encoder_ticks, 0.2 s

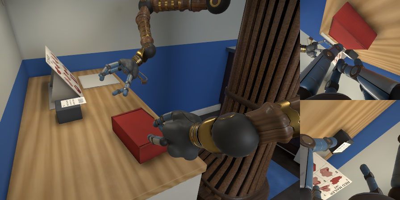R joints 60 90 -125 125 -3 -55 104, 737 -249 1012, 85 12 -52, 51 8 86, 89, tips 0 -55 179, 144 0 159, 0 53 179, -146 0 158. L joints 59 89 -118 92 -25 45 83, 693 204 1004, 4 -82 -57, -3 57 -82, 0, tips 0 -28 160, 32 -5 189, -1 -37 190, -32 -3 190. Torso joints 416. Base. Camera 950 608 1382, -41 -79 -46, -89 46 1
2727,3067,623,3473,2011,1425,3227,89,0,-55,179,144,0,159,0,53,179,-146,0,158,2716,3059,705,3092,1766,2559,2990,0,0,-28,160,32,-5,189,-1,-37,190,-32,-3,190,416,0,0,2048

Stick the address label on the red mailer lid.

2725,3058,624,3459,2003,1411,3238,76,0,-46,179,146,0,158,0,47,179,-146,-1,158,2716,3059,705,3092,1766,2559,2990,0,0,-29,159,32,-5,190,-1,-34,190,-33,-3,190,417,0,0,2048
